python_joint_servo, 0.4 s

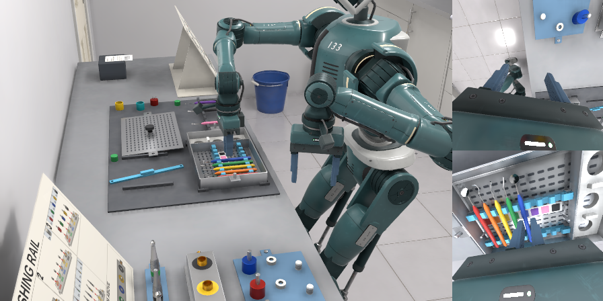R joints 94 5 -102 88 -86 79 -99, 418 52 56, 0 0 -100, 2 -100 0, 14. L joints 135 100 -115 122 -86 111 -86, 293 442 172, 0 0 -100, 94 -34 0, 75. Torso joints 391. Base. Camera 661 1443 785, -15 -88 -46, -99 17 -1
right.servo_j([1.636, 0.091, -1.777, 1.542, -1.494, 1.371, -1.723])
right.gripper.move(0.014)
left.servo_j([2.357, 1.753, -2.001, 2.127, -1.496, 1.933, -1.499])
left.gripper.move(0.075)
torso.move(0.391)
base.move(0.000, 0.000, 0.000)

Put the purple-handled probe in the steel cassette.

right.servo_j([1.702, 0.372, -1.756, 1.777, -1.476, 1.410, -1.772])
right.gripper.move(0.017)
